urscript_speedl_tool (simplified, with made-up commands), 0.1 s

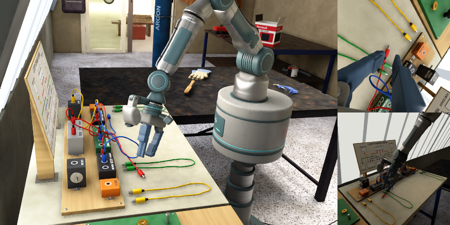R -53 573 1003, -17 90 -41, -73 -40 -55, 23. Base. Camera 655, 3 38 92, 100 -7 0

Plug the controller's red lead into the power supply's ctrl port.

speedl(in_tool([0.000, -0.007, 0.025, -0.01, 0.13, 0.14]), a=5)
rq_move(189)
set_base([0.000, 0.000, 0.00])
